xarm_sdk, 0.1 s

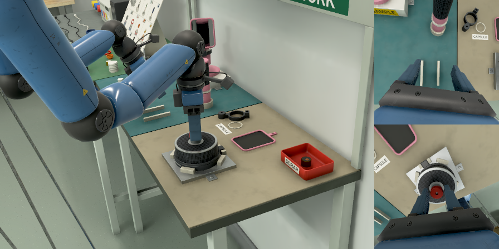R 466 18 93, 0 0 -100, -35 -94 0, 39. L 475 337 95, 48 -7 -87, -14 -99 0, 76. Base. Camera 119 -891 616, 30 84 -46, 92 -38 -8
right.set_servo_cartesian([466.1, 17.7, 92.9, -179.9, 0.1, -20.4])
right.set_gripper_position(354)
left.set_servo_cartesian([474.5, 336.8, 95.2, 179.9, -29.1, -8.2])
left.set_gripper_position(687)
base.move(0.0, 0.0, 0.0)

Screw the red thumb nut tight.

right.set_servo_cartesian([466.2, 17.8, 92.6, -179.9, 0.2, -4.9])
right.set_gripper_position(2)
left.set_servo_cartesian([474.5, 336.9, 95.3, 180.0, -29.0, -8.3])
base.move(0.0, -0.1, 0.0)
